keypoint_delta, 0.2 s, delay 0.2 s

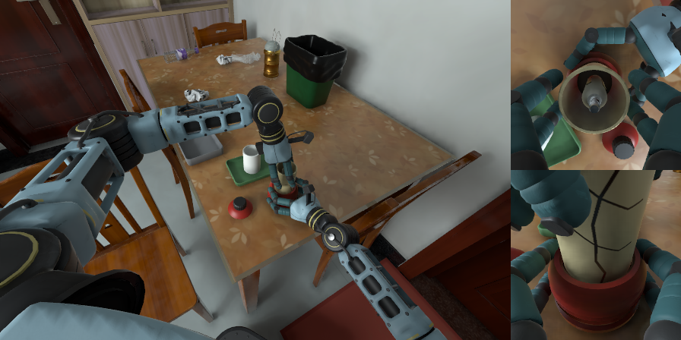R 83 543 407, -53 24 82, 84 0 54, 67, tips 19 -40 131, 19 43 131, -19 51 131, -19 -49 131. L 83 465 405, 29 96 -2, -6 0 -100, 61, tips 19 38 131, 19 -39 131, -19 -39 131, -19 39 131. Base. Head 26 48. Camera 578, 0 74 67, 100 0 0

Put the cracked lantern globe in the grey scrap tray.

R499502499513502508488501493t497529494i507451485m512445486r512555484 L500500500502500526498500475t500487500i500513500m500513500r500488500 B500500500
